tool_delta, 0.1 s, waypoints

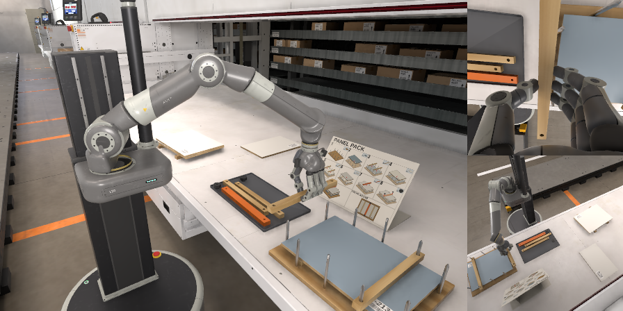R 265 594 1027, -1 100 0, 58 1 -82, 20, tips 0 -23 175, 30 21 178, 0 21 178, -30 21 178. Base. Camera 1342, -1 39 92, 100 1 0

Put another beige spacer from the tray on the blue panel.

R500501500501501501485t500519493i500490497m500490496r500490496 B544500501
